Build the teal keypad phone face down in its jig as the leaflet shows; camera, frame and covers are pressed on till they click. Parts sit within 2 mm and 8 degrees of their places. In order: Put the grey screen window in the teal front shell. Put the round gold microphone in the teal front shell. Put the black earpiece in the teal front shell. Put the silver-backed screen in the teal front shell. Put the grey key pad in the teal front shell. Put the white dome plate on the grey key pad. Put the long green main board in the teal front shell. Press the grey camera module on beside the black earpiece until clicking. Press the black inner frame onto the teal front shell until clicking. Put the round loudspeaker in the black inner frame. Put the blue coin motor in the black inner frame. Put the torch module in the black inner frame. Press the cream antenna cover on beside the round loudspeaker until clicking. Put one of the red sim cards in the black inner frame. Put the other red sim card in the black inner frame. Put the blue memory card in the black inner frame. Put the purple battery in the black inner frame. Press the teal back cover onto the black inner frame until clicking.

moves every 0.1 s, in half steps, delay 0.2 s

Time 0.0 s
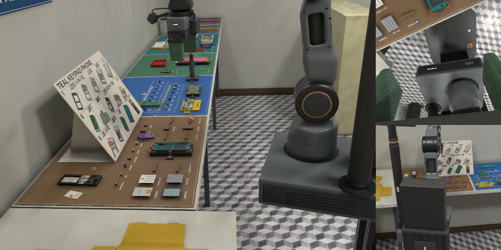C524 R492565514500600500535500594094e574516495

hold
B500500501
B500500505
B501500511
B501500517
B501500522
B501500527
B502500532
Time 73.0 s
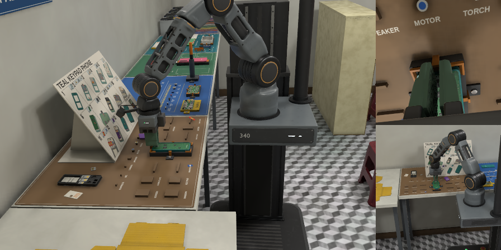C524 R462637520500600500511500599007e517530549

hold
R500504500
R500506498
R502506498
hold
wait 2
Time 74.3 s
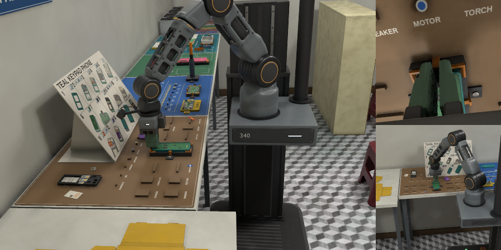C524 R462639520500600500511500599007e516530549

R500524500
R500526500
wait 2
R500520500
R500516500
R500514500
R500510500
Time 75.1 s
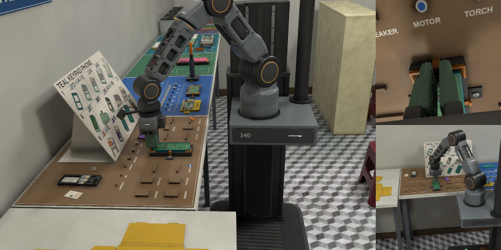C524 R462639520500600500511500599007e516531549

hold
R500508500500500500510
R500508500500500500506
hold
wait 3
R500506502
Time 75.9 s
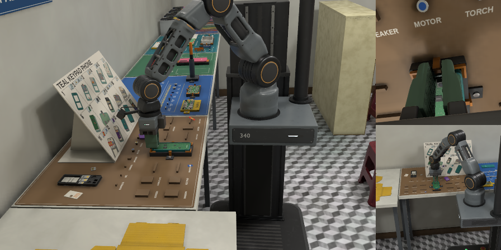C524 R462639520499600500511500599013e516531549

R500496502
R498484502
R494478503
R492480501
R492488501
hold
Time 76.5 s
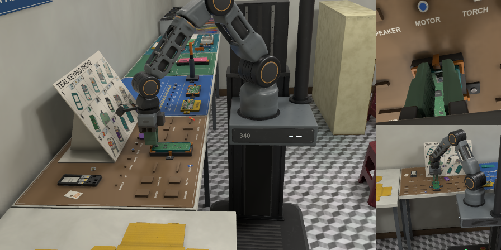C524 R461636520500600500511500599013e517530550

hold
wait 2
B504500500
B517500500
B532500500
B540500500
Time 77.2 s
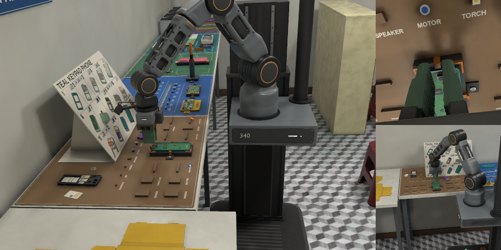C524 R460635520500600500511500599013e517529550

B536500500
B523500500
hold
hold
hold
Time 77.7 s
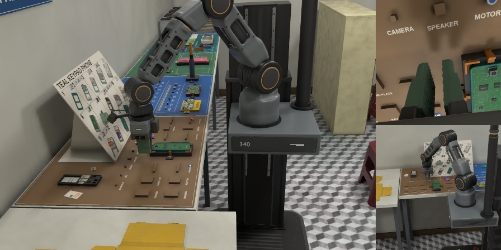C524 R458635503500600500511500599013e515529534

hold
hold
hold
R491486491500500500540
R479472475500500500540
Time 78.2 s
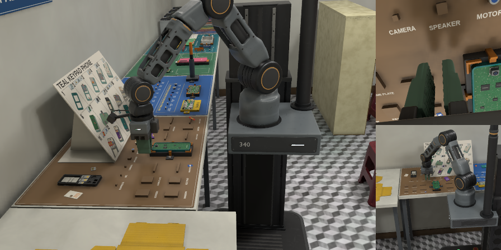C524 R458635504500600500511500599013e515529533

R453474445500502500540
R428486422500502500540
R404496417500502500540
R393500427500504500539
R388502449
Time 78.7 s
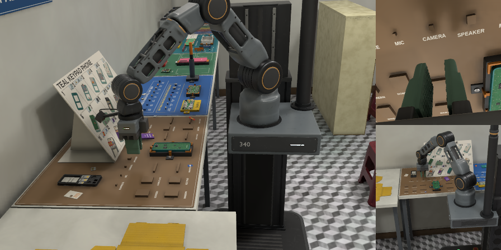C524 R448630494500600500512500599022e510534529

R388504465500504500500
R398516478
R413534484498502502500
R443542492
R474540499
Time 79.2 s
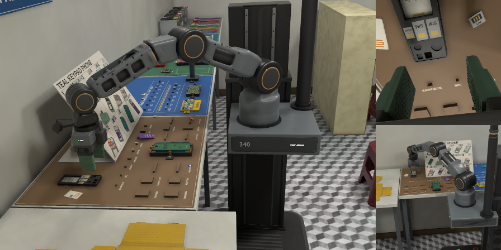C524 R421631481501600501515499599061e492560520

R494526501
R500512500
hold
hold
hold
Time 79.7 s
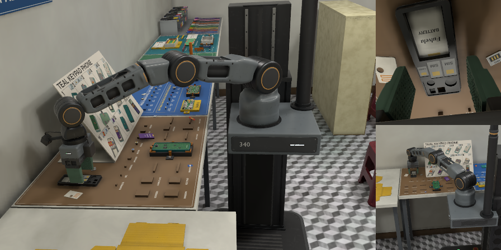C524 R413639480500600500515500599061e487574519

R500510498
R501520496
R500522498
R500514500
hold
hold
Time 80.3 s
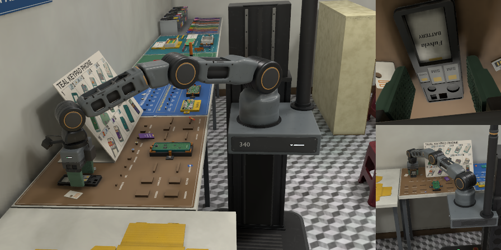C524 R413642479500600500515500599061e487576518

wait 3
R500500500502500500480
hold
R500500498500500500500
hold
hold
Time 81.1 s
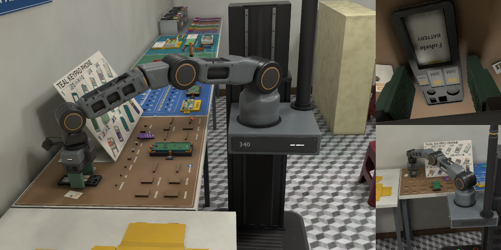C524 R413643479500600500515500599058e487576518

hold
R502490500500496500500
R502472500500490500490
R511448506500468500500
R532434514500436500500
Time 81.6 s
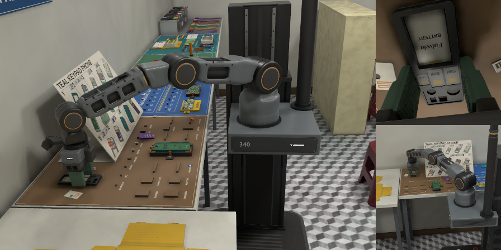C524 R413642479500600500514500599048e487576518

R555438525500414500500
R570460532502404498500
R574484534502402498500
R574498534502400498500
R572500536500400500500
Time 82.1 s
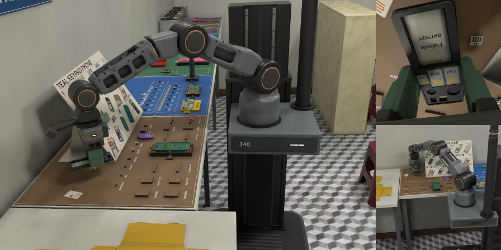C524 R425629485500600500450500587048e495554522

R568500537500400500500
R565500539502400498500
R563500541502400498500
R561500542502400500500
R561500544500400500500
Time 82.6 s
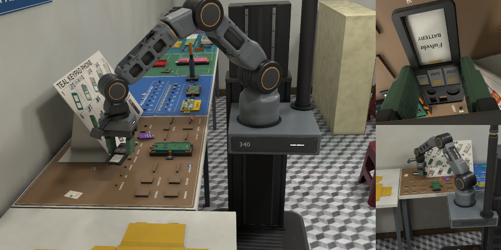C524 R443629494500600500401500515048e507537528

R562500547500400498500
R562500549502400498500
R564502551502400500500
R568504553500402500500
R566512553500410500500
